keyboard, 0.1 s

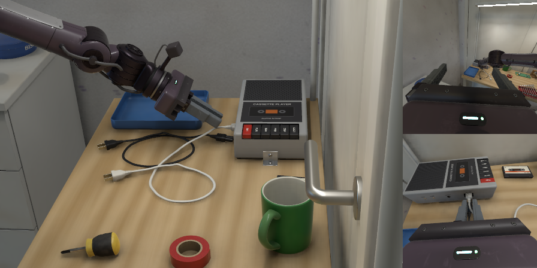R -10 573 1072, 81 57 -11, -13 -1 -99, 12. L -744 188 1081, 96 7 27, 27 4 -96, 110. Camera 1427, -3 49 87, 100 7 0

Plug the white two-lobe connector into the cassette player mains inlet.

R> a12 r14 w3 z33 L> a2
